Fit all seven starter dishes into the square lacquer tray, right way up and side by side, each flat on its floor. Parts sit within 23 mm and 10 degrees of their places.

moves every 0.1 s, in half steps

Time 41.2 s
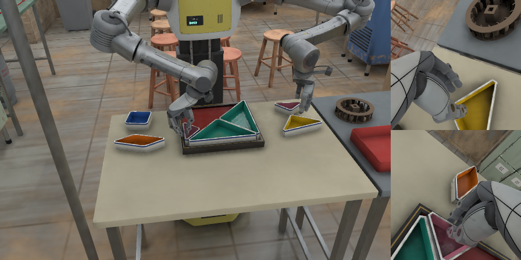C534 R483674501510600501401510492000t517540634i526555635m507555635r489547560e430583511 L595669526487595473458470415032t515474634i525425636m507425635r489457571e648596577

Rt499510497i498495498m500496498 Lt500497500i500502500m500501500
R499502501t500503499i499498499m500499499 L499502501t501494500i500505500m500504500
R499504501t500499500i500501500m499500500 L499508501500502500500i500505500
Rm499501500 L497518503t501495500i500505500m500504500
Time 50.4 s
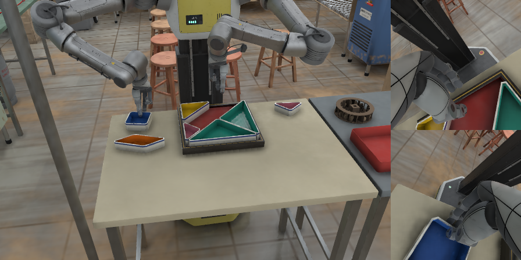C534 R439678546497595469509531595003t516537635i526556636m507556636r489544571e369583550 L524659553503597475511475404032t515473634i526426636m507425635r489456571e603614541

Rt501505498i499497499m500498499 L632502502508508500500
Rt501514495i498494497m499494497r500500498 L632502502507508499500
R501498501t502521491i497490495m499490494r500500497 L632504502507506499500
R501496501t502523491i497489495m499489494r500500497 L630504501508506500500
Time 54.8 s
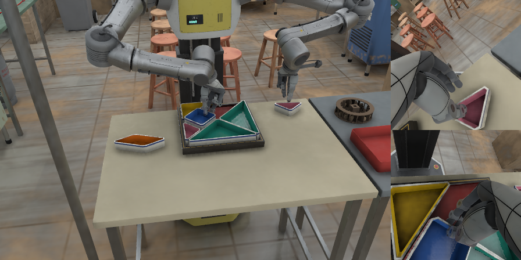C534 R506671529480595475560532573000t517539634i526555635m507555635r488547560e421597515 L588670553500599488499488401032t515474634i526426636m507425635r489456571e651596584

R497516500t501522491
R496508499t501522491
R496502499t501522491
R496500499t501522491
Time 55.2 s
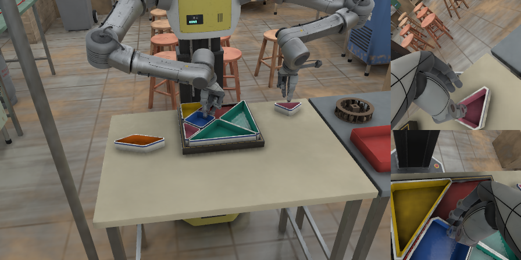C534 R505673529480595475560532573000t517539634i526555635m507555635r488547560e421598516 L588670553500599488499488401032t515474634i526426636m507425635r489456571e651596584

R497502500t501522491
Rt501522491
Rt501522491
Rt501522491
Rt501522491
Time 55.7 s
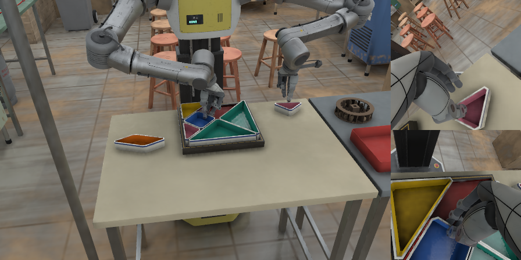C534 R505674528480595475560532573000t517539634i526555635m507555635r488547560e421599516 L588670553500599488499488401032t515474634i526426636m507425635r489456571e651596584

R497498503500502500500t500517494i497493497m499493496 Lt500498500i500503500m500502500
R497500503t500506498i499498499m500497499 L499502501t501495500i500506500m500505500
Rt500499500i500501500m500501500 L499506501i500506500
L499514501t501496500i500506500m500505500
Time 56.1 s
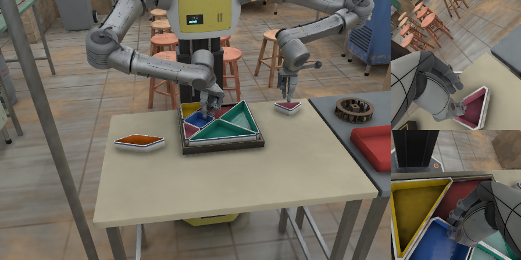C534 R505674529480595476561531573002t516537634i526556635m507556635r488547560e421599516 L588671553500599488499488401023t515469634i526431636m507429635r489456571e650597584

Ri500501500m500501500 L499522501t501496500i500506500m500505500
R499494501t500500499i500501500m500501500 L499526501i500506500m500505500
R499484501t500498500i500503500m500503500 L499524501t501496500i500507500m500505500
R499464501t499494500i500509500m500510500r500499503 L499520501t501496501i500507500m500505500
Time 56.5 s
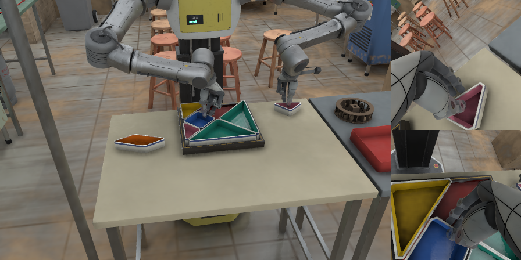C534 R505672529480595476561531573006t516536634i526558635m507558635r488547560e421598516 L588677553500599488499488401012t516465634i526438636m507435635r489456571e650600584

R492444500500498500500t498490500i500512500m500513500r501497507 L497514503t501496500i500507499m500505500
R476436493500494500500t498489500i500514500m500514500r501497507 Lt501496500i500506499m500505500
R455440483501492499500i499511500m500510500r501498507 Lt501494500m500505500
R425460473503486497500t499497500 L497498500i499500500m500505500
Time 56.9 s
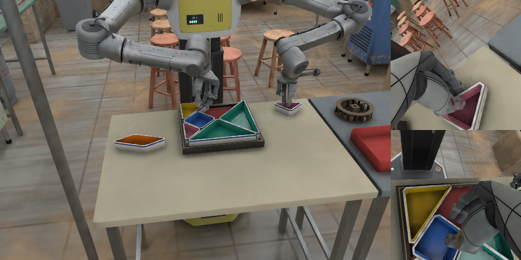C534 R499660526482595475557531576032t514525634i526573635m507574635r490544569e415591516 L588679553500599488499488401002t517461635i526444636m507441636r489456571e649601584

R401480463504480499500t500501500r500500503 Lt500498499i499501499m500501499
R386496455504478499500 Lt500493497i498505498m500502498r500500498
R380502452503478500500r500500501e415478545 Lt501488495i498508497m500504497r500500497
R379504454503476500500e426480545 Lt501487495m500505497r500500497
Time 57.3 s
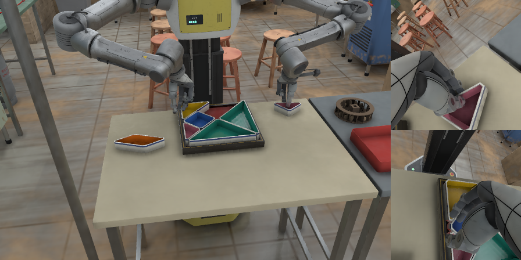C534 R475659516488596475545528585032t515526634i525575635m507575635r490544571e396586524 L588679553500599488499488401000t517460634i526444635m507442635r489456569e649602584

R380506452503476500500e436480543 Lt501487495i498508497m500506497r500500497
R383516452504476501500 Lt501487496r500500497
R389526455504478501500 L500496503t501487496m499505498r500500497
R411538464503482500500 L500488503t501487496r500500497
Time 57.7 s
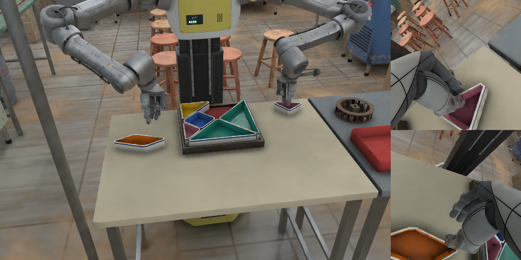C534 R452663506493597477530524592032t515527634i525575635m507575635r490544571e384583533 L588678553500599488499488401000t517460634i526445635m507443634r489456566e649601584

R435540474500488500500 L499476501t501487495r500499497
R463532488500492503500 L497456500t500487495r500499497
R484520496 L492436500t500487495r500499497
R497510500 L473430496t500487495m500504498
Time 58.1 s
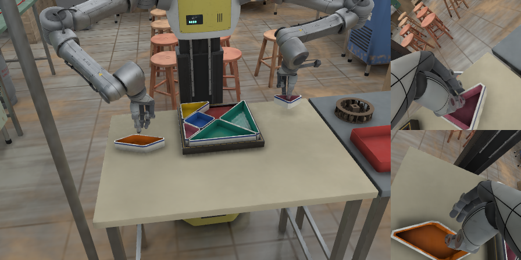C534 R445669503493597477525524594032t515527634i525575635m507575635r490544571e382586536 L586668553500599488499488401000t517460634i526445635m507443634r489455562e650597583

L446436491500498500500t500487495r500499498
L418456485500496500500t500487496
L395474479500494500500t500487496r499499499
L381488477501494501500t500487496
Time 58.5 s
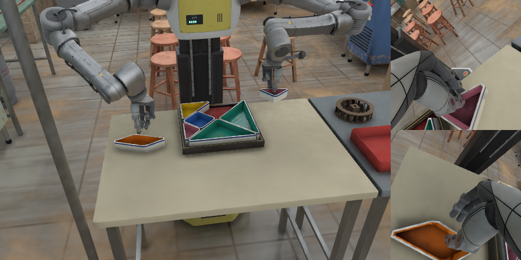C534 R445669503493597477525524594032t515527634i525575635m507575635r490544571e382586536 L568660549501599488502488401000t517460634i525445635m507443634r489454560e643598570

L376496474501494501500t500487496
L374500475500494500500t500487495
L376500476499494501500t500487495
L376498476t500487495
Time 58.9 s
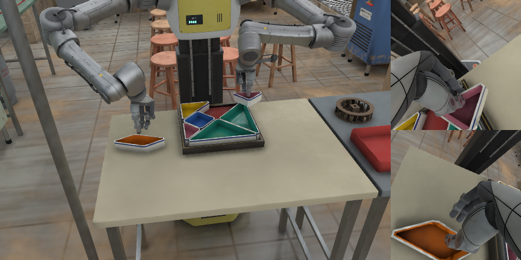C534 R445669503493597477525524594032t515527634i525575635m507575635r490544571e382586536 L542660543502599489506489401000t517460634i525445635m507443634r488454560e623606551

L376498476499494501500t500487496
L383502478499494501500t500487496
L395506479t499487496
L420508484499496504500t499487496i498507498
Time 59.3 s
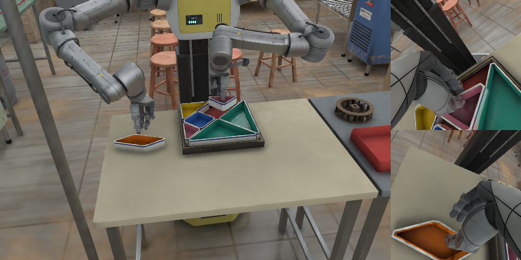C534 R445669503493597477525524594032t515527634i525575635m507575635r490544571e382586536 L518661538502599489509489401000t517460634i525445635m507443634r488454560e601610539

L445508490t499487496
L473506496499498501500t499487495
L492502500t499487495m499503499
Lt499487495
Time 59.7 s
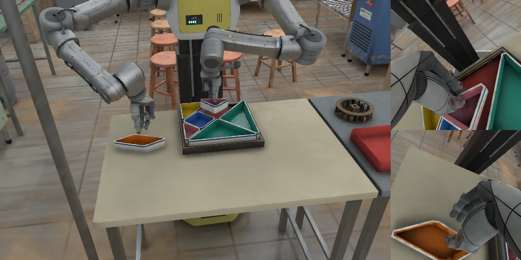C534 R445669503493597477525524594032t515527634i525575635m507575635r490544571e382586536 L512662537502599489511488401000t517460634i525445636m507443635r488454560e594611536

Lt499487496
L501498501499500501500t499487495
Lt499487495
Lt499487495
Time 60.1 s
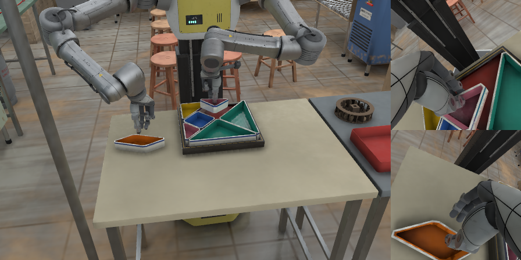C534 R445669503493597477525524594032t515527634i525575635m507575635r490544571e382586536 L512662537501599488511488401000t517460634i525445636m506443635r488454560e594611536

Lt498487496
R503498503 L506498503t498487496
R506496503 Lt498487496
Lt498487495
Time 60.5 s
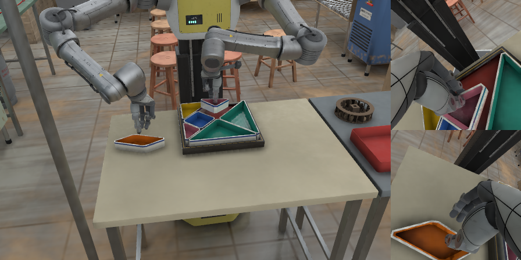C534 R446669503493597477525524594032t515527634i525575635m507575635r490544571e382586535 L513662537501599488511488401000t517460634i525445636m506443635r488454560e595611537

Lt498487495
Lt498487495
Lt498487496
L503498503t498487496
L503498503501496499500t497487496
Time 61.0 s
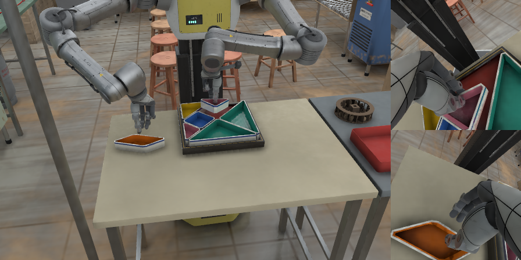C534 R446669503493597477525524594032t515527634i525575635m507575635r490544571e382586535 L513662537501599488511488401000t517460634i525445636m506443635r488454560e595611537

L503500503501492499500t497487495
L503504506501490496500t497487495
L503510506501490496500t497487495
L501518504501492499500t497487496
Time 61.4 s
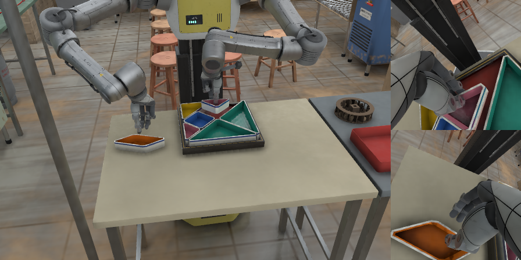C534 R446669503493597477525524594032t515527634i525575635m507575635r490544571e382586535 L513663538505599490517489402000t517460634i525445636m506443635r488454560e595612537

L503526503500494500500t497487496
L503530503t497487496
L503532503t497487495
L500528503t496487495
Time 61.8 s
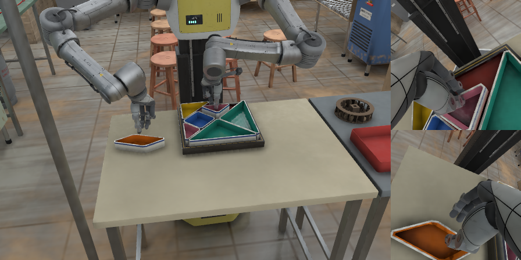C534 R446669503493597477525524594032t515527634i525575635m507575635r490544571e382586535 L513670538505599490520490402000t517460634i525445636m506443635r488454560e595616539

L501522501500500500500t496487495
L503514497t496487495m500503499
L504506496t496487495
L501502496t496487495
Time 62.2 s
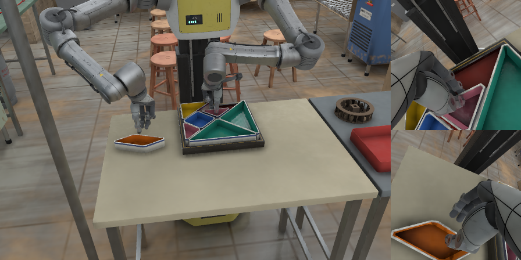C534 R446669503493597477525524594032t515527634i525575635m507575635r490544571e382586535 L513674537505599491519490402000t517460634i525445636m506443635r488454560e595618540

L501500499t496487496
L501500501t496487496
L501500501t496487496
Lt496486495i498508497m500504499
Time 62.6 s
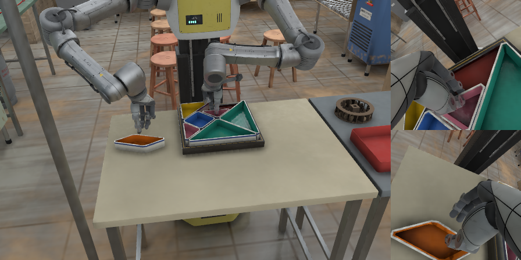C534 R446669503493597477525524594032t515527634i525575635m507575635r490544571e382586535 L513674536505599491520490402000t517460634i525445636m506443635r488454560e595618540

Lt496486495
Lt495486495
Lt495486495
R503500503t500503500i500498500m500497500 L503500503t497492497i499504498m500502499
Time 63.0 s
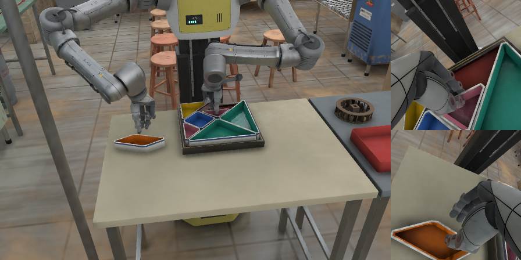C534 R446669503493597477525524594032t515527634i525575635m507575635r490544571e382586535 L513674536505599491520490402000t517460634i525445636m507443636r488454560e595618540

R503504503t501505500i500496500m500496500 L503502503t500499500i500501500m500501500
R501510501i500496500m500496500 Lt500501500i500499500m500499500
R501518501t501504500i500496500m500496500 Li500499500
R501526501t501503500i500496500m500496500 L501498501i500496501m500498500
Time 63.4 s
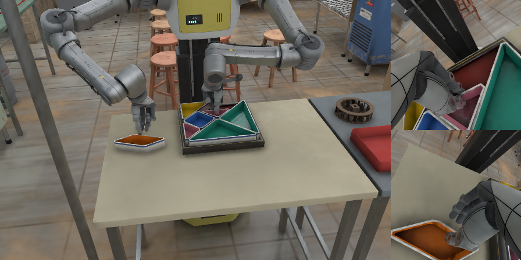C534 R446672503493597477525524594023t515531634i525571635m507570635r490544571e383587535 L513674536505599491519490402002t516462635i525446636m507442636r488454560e595618540

R501528501t500503500i500496500m500496500 L501490501t500500499i500497500m500498500
R501526501t501503500i500496500m500496500 L501472501t500503499i500497498m500495500
R501520504t501503500i500495500m500496500 L503444503t499508500i501485498m500491500r500502505
R501512504t501504500i500495500m500496500 L514424503t498511500i501480498m500489500r501501506
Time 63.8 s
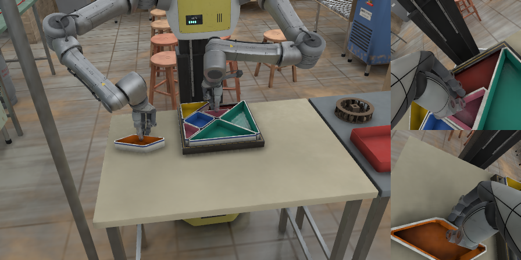C534 R446678503493597477525524594014t516535634i525566635m507565635r490544571e384591535 L514669536505599490519490402009t516465634i525443635m507437635r488454561e595615539

Ri500495500m500495500 L532416504500498500500t498511500i501482500m500488500r501501506
Rt501503500i500495500m500495500 L561430508500494500500t499506500i500491501r500501506
Rt501503500i500495500m500495500 L592458511501492501500t500502500i500498501r500501505
Rt501503500i500495500m500495500 L614482514501490501500t500499500r500501504
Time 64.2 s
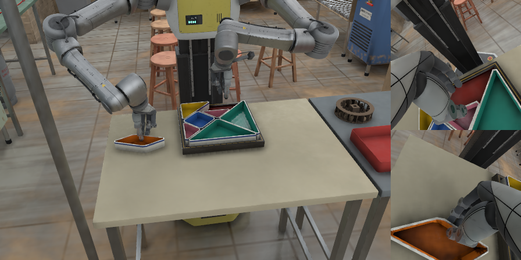C534 R446678504493597477525524594005t517539634i525560636m507560635r490544571e384591535 L525655537505599490523489403033t514475634i526425635m507426635r489456569e608607541

Rt501503500i500495500m500495500 L626494514501490501500
R501498501t500502499i500498499m499499499 L630498512500490500500
Rt501511496i499495497m499496497r500500498 L630500512500490500500
Rt502519492i498492496m499493495r500500497 L630500512500490500500
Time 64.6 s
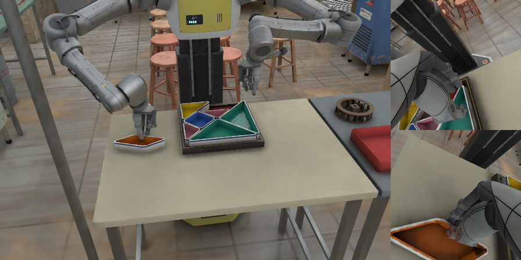C534 R446678503493597477525524594001t517540634i526557635m507557635r490544571e384591535 L551654540504599490530489405032t515474634i526425635m507426636r489456571e631602557

Rt502522491i497490496m499491495 L629500514500490500500
R500494503t502520492r500500497 L623500514500490500500
R500490503t502520493r500500497 L610500512500490500500
R501478501t502520493r500500497 L588500509500492500500
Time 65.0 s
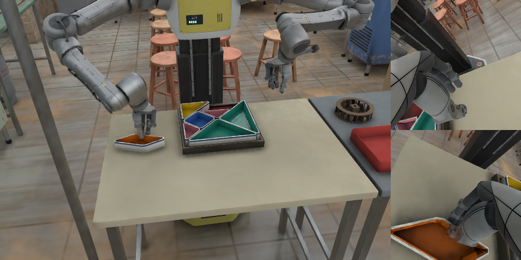C534 R446678504493597477525524594000t517542633i525557635m506557634r490544567e383591535 L577654542503599490537490408032t515474634i526425635m507426636r489456571e648594576

R501460501t501520492r500500497 L557500506
R507440507t501520492i498489495r500501497 L528498503501498499500
R518430516500498500500t501519492r500501497 L511498503
R537434529500494500500t501519492m500492496
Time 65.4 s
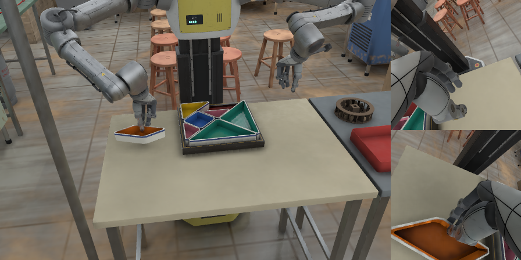C534 R448667505493597477525524594000t517542634i525557635m506557634r490544563e382585535 L585654543503600491539490408032t515474634i526425635m507426636r489456571e651591582

R562448546500490500500t501520492r499501498
R584468560500488500500t501520492
R597486567500486500500t501520492r500501499
R604494571501484499500t501520492r500501499
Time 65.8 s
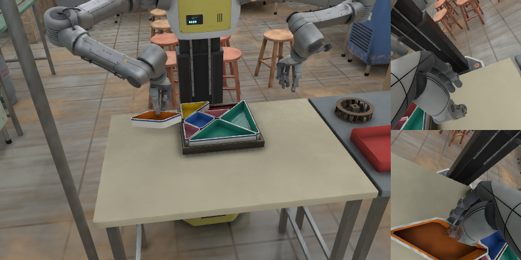C534 R464660516495597476517525595000t517542634i526557635m507557634r489545561e389585529 L585654543504600491539490408032t515474634i526425635m507426636r489456571e651591582

R604496574501484499500t501520492e577520450
R603498576500484500500t501520492e589518448
R603498576500486500500t501520492
R604498574501486499500t500520492
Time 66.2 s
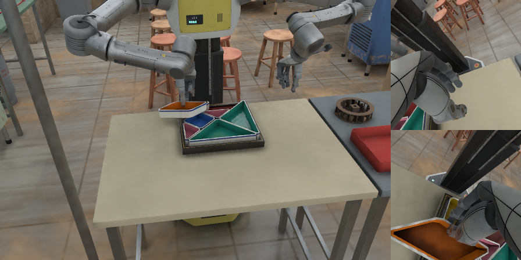C534 R486660531498597475506525597000t517542634i526557635m507557634r489546560e408589519 L585654543504600491539490408032t515474634i526425635m507426636r489456571e651591582

R603498573501484499500t500520492
R600498573500484497500t500520492
R598500571500486497500t500520492
R586504564501488499500t500520492
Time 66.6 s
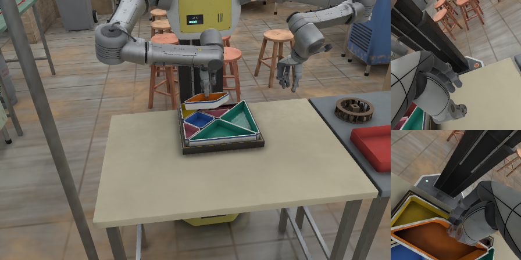C534 R508660546501597476495524597000t517542634i526557635m507557634r489546560e433595512 L585654543504600491539490408032t515474634i526425635m507426636r489456571e651591582

R566506550500490500500t500520492
R544506533499492499500t500520492
R521504519t500520492 L496498501
R506502509t500520492
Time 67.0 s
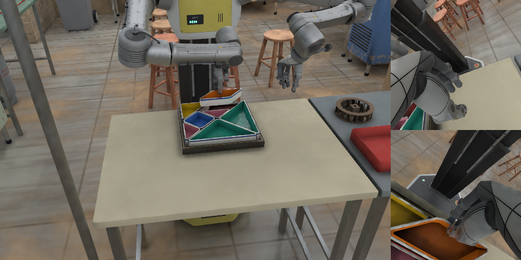C534 R519662554502597476489524596000t517542634i526557635m507557634r489546560e448597511 L585654543504600491539490408032t515474634i526425635m507426636r489456571e651591582

Rt500520492
Rt500520492
Rt500520492
Rt500520492
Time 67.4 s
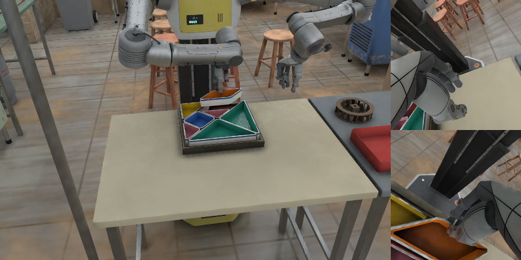C534 R519662554502597476490524596000t517542634i526557635m507557634r489546560e448598512 L585654543504600491539490408032t515474634i526425635m507426636r489456571e651591582

Rt500520492
Rt500520492m499492497
R496498501t500520492 L494498500
R493498501t500520492 L493498501
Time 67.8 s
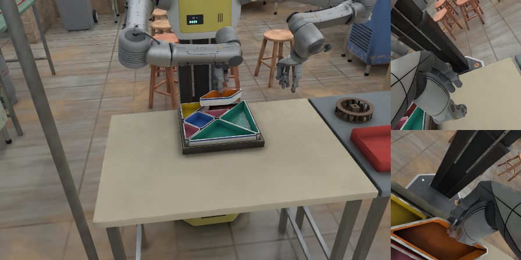C534 R519662554502597476490524596000t517542634i526557635m506557635r489546560e447598512 L585654543504600491539490408032t515474634i526425635m507426636r489456571e651591582

Rt499520492m500492496
Rt499520492
Rt499520492
Rt499520492 L499498501
R500498500t499520492
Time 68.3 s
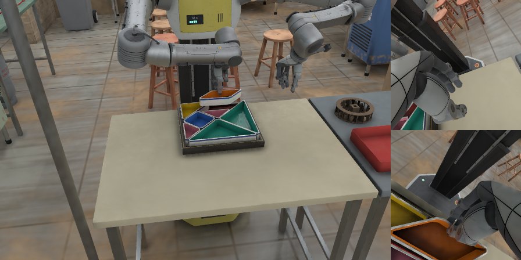C534 R519662554502597476490524596000t517542634i526557635m508557635r489546560e447598512 L585654543504600491539490408032t515474634i526425635m507426636r489456571e651591581

R500500500499498499500t499520492
R500508500500496497500t499520492
R499518501500496497500t499520492
R499526501500496500500t499520492
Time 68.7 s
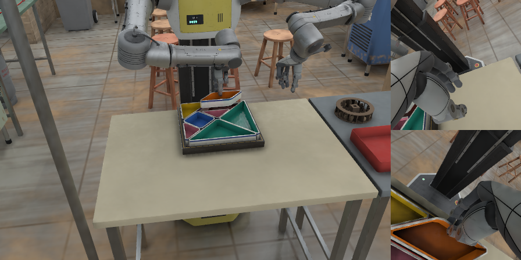C534 R519664554504597476488524596000t517542634i526557635m508557635r489546560e447599512 L585654543504600491539490408032t515474634i526425635m507426636r489456571e651591581

R499530501t499520492
R499532501t499520492
R499532501t499520492
R499524501t499520492
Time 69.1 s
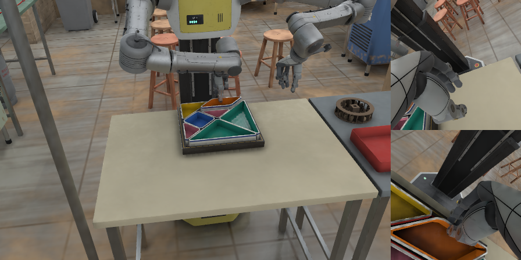C534 R519671554504597476487524596000t517542634i526557635m508557635r489546560e447603513 L585654543504600491539490408032t515474634i526425635m507426636r489456571e651591581

R497516503499500499500t499520492
Rt499520492
R497500503t499520492i497490496
R499498501t499520492
